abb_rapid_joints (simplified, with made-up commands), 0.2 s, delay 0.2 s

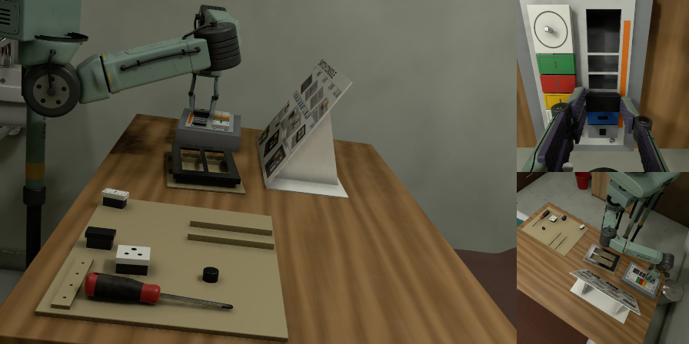R joints -32 108 -88 85 -73 93 10, 366 544 80, 1 0 -100, -96 -29 -1, 44. Torso joints 584. Base. Camera 939 -1144 454, -21 93 -29, 95 26 14
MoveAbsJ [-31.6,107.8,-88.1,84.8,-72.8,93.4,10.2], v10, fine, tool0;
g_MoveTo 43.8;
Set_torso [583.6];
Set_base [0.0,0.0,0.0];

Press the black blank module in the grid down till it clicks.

MoveAbsJ [-31.5,107.8,-88.1,85.0,-72.8,93.3,10.3], v10, fine, tool0;
g_MoveTo 58.8;
Set_base [-0.1,0.1,0.0];
